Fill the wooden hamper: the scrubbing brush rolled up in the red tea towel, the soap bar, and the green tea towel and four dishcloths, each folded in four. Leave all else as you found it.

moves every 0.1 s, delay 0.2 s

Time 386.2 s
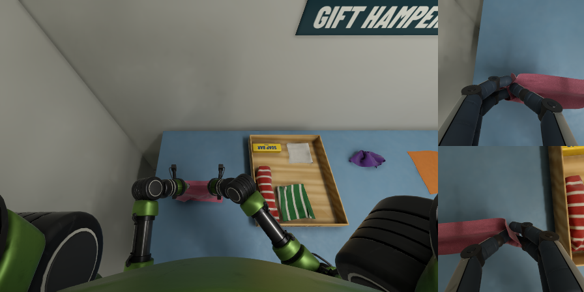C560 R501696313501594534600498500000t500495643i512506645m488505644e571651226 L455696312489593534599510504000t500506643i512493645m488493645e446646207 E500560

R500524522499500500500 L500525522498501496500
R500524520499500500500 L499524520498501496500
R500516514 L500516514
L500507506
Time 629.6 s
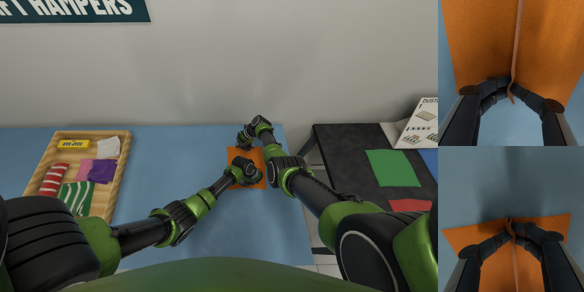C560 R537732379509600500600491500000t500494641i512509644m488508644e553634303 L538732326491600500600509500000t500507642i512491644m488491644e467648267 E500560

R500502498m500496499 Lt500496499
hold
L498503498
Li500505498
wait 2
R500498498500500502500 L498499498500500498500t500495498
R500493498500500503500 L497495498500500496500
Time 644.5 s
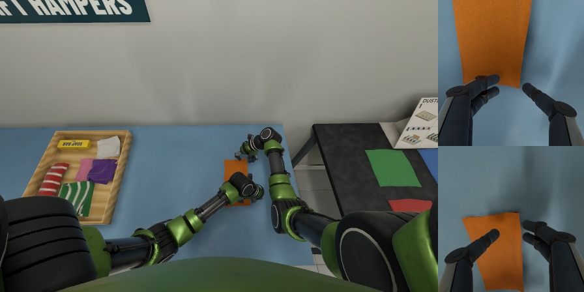C560 R535722357494600500600506499037t500472646i512527647m488527647e556650272 L535722304495600500600505500037t500528646i512473647m488473647e453653251 E500560

R508482496i500501500 L497483501501510500500t500503500i500497500m500497500
R514484494502500499500 L495485502501513503500t500502500i500498500m500498500
R519484492502499500500t500499500m500501500 L493486504501514504500t500503500i500497500m500497500
R524485489503499500500 L490487505501514504500
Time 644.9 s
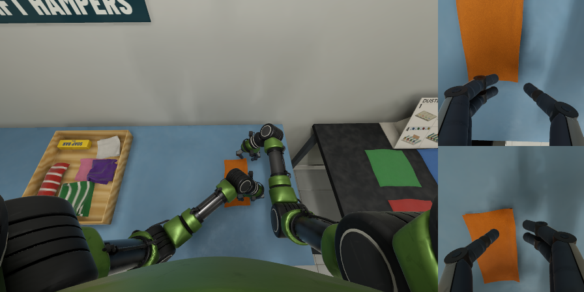C560 R538714356500600501600500499038t500472646i512527647m488527647e555651270 L535715304498600501600502492042t500530646i512471647m488471647e452654250 E500560

R529485487 L487487506501514504500t500503500i500497500m500497500
R533486484502500500500 L484488508501514504500
R537486482502500499500t500499500i500501500 L482488510501514504500t500503500i500497500m500497500
R541487480502500499500 L479489511501514503500
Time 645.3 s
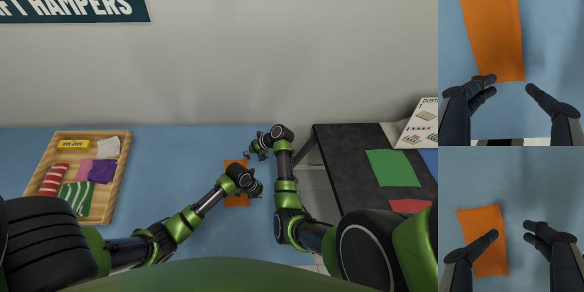C560 R547709352500600504600500500040t500471646i512528647m488528647e557652264 L531710306494600503596507474047t500533646i512468647m488468647e453653251 E500560

R544488479502500499500m500501500 L477490512501514503500t500503500i500497500m500497500
R548489478502500500500 L475492512500514504500
R547490478 L476493512501513504500
R533493484501500499500 L483495509
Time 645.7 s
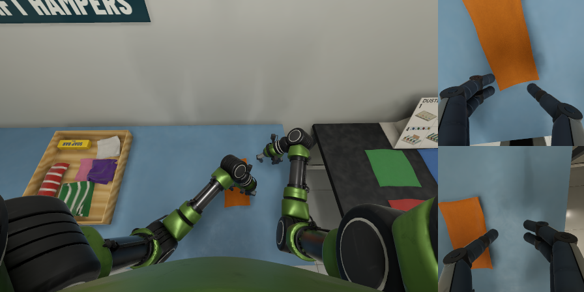C560 R562705346500600507600500500041t500470646i512529647m488528647e558653258 L523707311491599506590511458053t500536646i512466647m488466647e453653252 E500560

L491498504500504502500
hold
R499499499
hold
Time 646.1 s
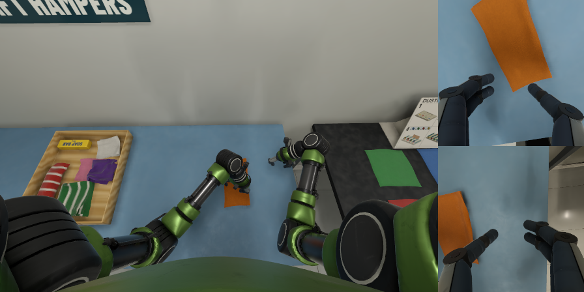C560 R573703341500600509600500500041t500470646i512529647m488529647e559653256 L518705314488599507585514449055t500537646i512465647m488465647e452653254 E500560

R499498499500500500500 L499499499
R499494499e501495501 L500494499e500495500
R500486499e501486501 L500486499e500487500
R500479499e500479501 L500479499e500479500
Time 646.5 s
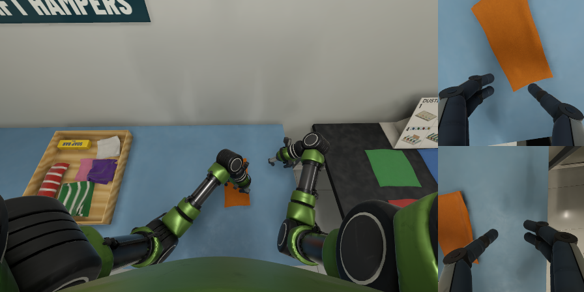C560 R573702341500600509600500500041t500470646i512529647m488529647e559653256 L518705314488599507585514449055t500537646i512465647m488465647e453653254 E500560

R499477499e500476501 L499477499e500477500
R499481499e500481501 L499482498e499481500
L499490499
hold
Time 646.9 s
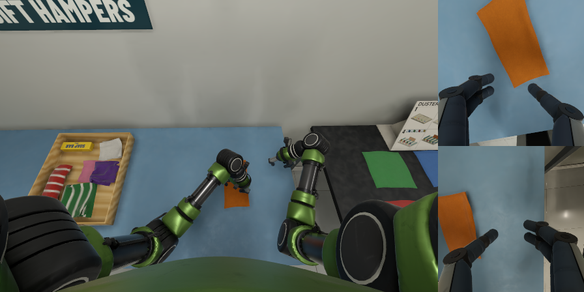C560 R573702341500600509600500500041t500470646i512529647m488529647e559654256 L518705314488599507585514449055t500537646i512465647m488465647e453654254 E500560

hold
L499499499
hold
hold
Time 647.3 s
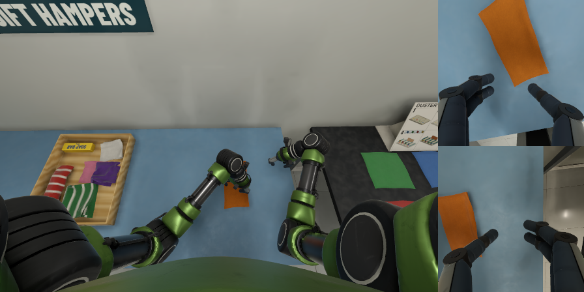C560 R573703341500600509600500500041t500470646i512529647m488529647e559653256 L518705314488599507585514449055t500537646i512465647m488465647e453653254 E500560

L501502502501506500500
L502504505501512500500
L503506507501517500500
L503507507501518500500
L503508507501518500500
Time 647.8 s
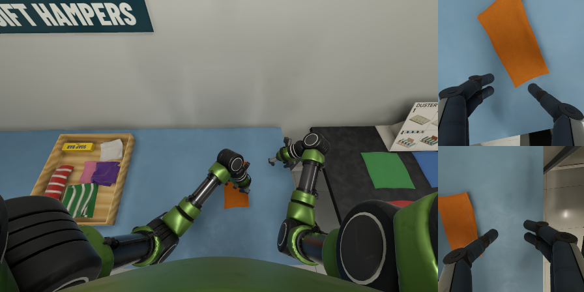C560 R573702341500600509600500500041t500470646i512529647m488529647e560653256 L518706315488599508582514444055t500537646i512465647m488465647e454653255 E500560

L502509507501517501500
L502509507501517501500
L502509507501517501500
L502510506501518500500
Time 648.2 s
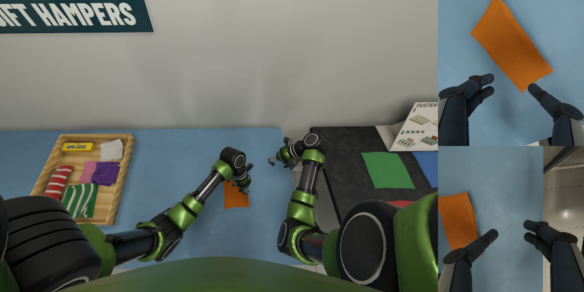C560 R573702341500600509600500500041t500470646i512529647m488529647e559653256 L519709318490599512567515427055t500537646i512465647m488465647e457652258 E500560

L502510507501517500500
L501511506500515500500
L501511507499513500500
L501512507498512500500
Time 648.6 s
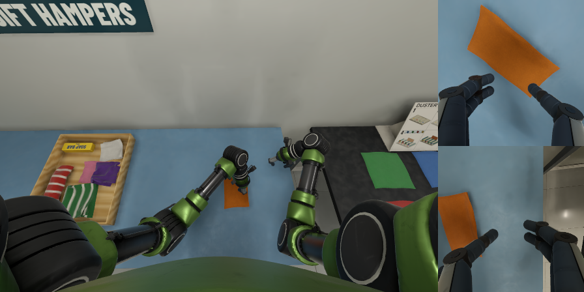C560 R573702341500600509600500500041t500470646i512529647m488529647e559653256 L520713321492599515549517415055t500537646i512465647m488465647e460651262 E500560

L501512507497512500500
L501513507498512499500
L501513507498512499500
L501514506498512499500
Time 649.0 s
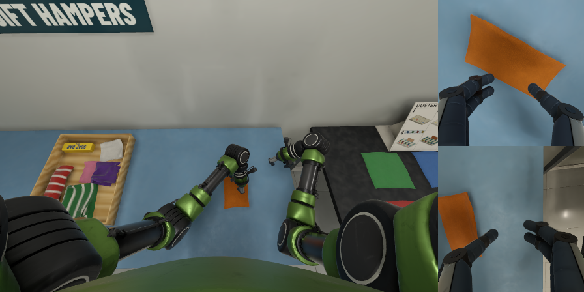C560 R573702341500600509600500500041t500470646i512529647m488529647e559653256 L521718323495599514534515407055t500537646i512465647m488465647e463650266 E500560

L501515506498512499500
L500516506498512499500
L500516507498512500500
L501516507498512500500
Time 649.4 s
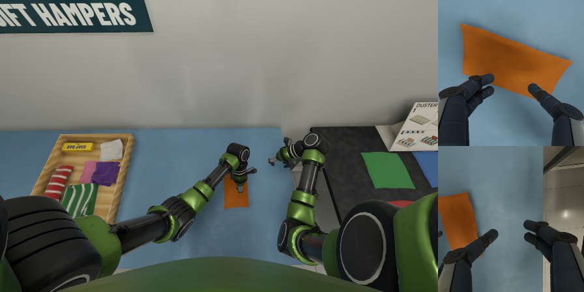C560 R573702341500600509600500500041t500470646i512529647m488529647e559653256 L522723326498599512520512403055t500537646i512465647m488465647e466648271 E500560

L501515506498511499500
L500510503
L499504501499503500500
L499500500500501500500
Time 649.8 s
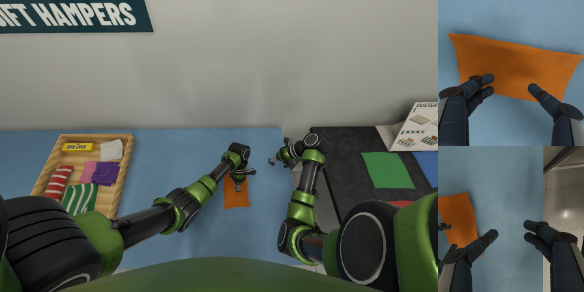C560 R573702341500600509600500500041t500470646i512529647m488529647e559653255 L522729329500600509505509401055t500537646i512465647m488465647e471644277 E500560

hold
hold
hold
hold
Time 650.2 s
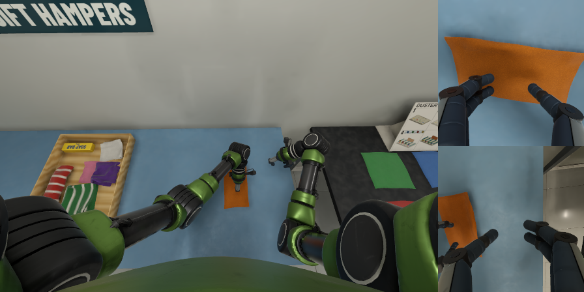C560 R573702341500600509600500500041t500470646i512529647m488529647e559653255 L523731329500600508502508400055t500537646i512465647m488465647e471644278 E500560

hold
L499500500
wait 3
L499505499499500500500
L499511500498500500500
L499515500497500500500
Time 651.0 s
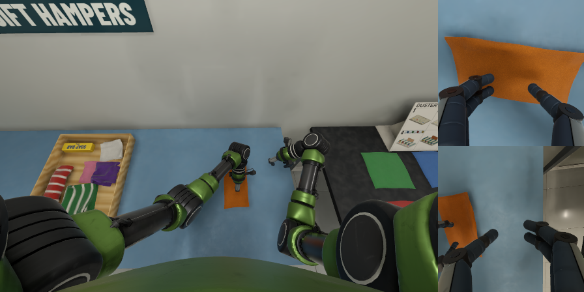C560 R573702341500600509600500500041t500470646i512529647m488529647e559653255 L522731329500600508502508400055t500537646i512465647m488465647e472643279 E500560

L499514501496500500500
L499513500496500500500
L499510500497500500500
L499508499498500500500
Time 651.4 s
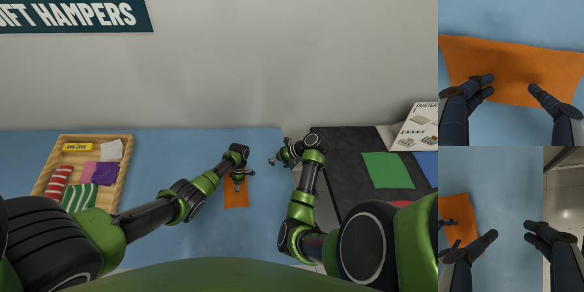C560 R573702341500600509600500500041t500470646i512529647m488529647e559653255 L522736330500600505502505400055t500537646i512465647m488465647e475640283 E500560

L499507499
L499506498
L499504499
hold
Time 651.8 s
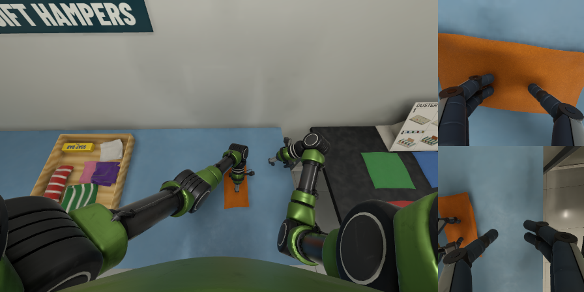C560 R573702341500600509600500500041t500470646i512529647m488529647e559653255 L522739330500600501502501400055t500537646i512465647m488465647e478636289 E500560

hold
hold
Lt500499500i500501500m500501500
Lt500494499i500504499m500504499
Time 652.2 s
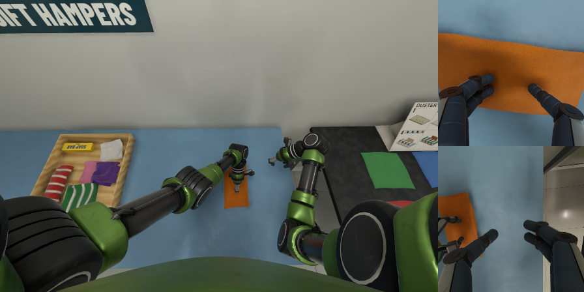C560 R573702341500600509600500500041t500470646i512529647m488529647e559653256 L522740330500600501502501400055t500537645i512465647m488465647e479634291 E500560

Lt500489498i500508499m500508499
Lt500487498i500510499m500510499
L499502498t500491499
Lt500496500
Lt500499501i500503500m500503500
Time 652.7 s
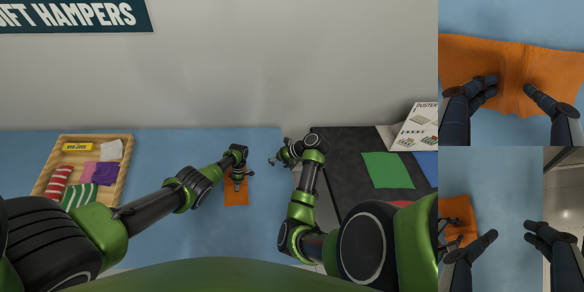C560 R573702341500600509600500500041t500470646i512529647m488529647e559653256 L522740330500600501503501400037t500526643i512472646m488472646e479634290 E500560

hold
Lt500501501i500500501m500500501
Lt500505501i500497501m500496501
Lt500509502i500493501m500493501
Lt500510502i500492501m500492501
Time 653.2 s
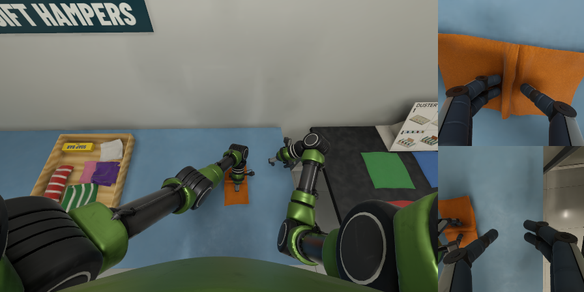C560 R573702341500600509600500500041t500470646i512529647m488529647e559653256 L523740330500600501502501400031t500524644i512475645m488475646e479634291 E500560

Lt500510502i500492501m500492501
Lt500509502i500494501m500494501
Lt500508501i500495500m500495500
Lt500507501i500497500m500497500
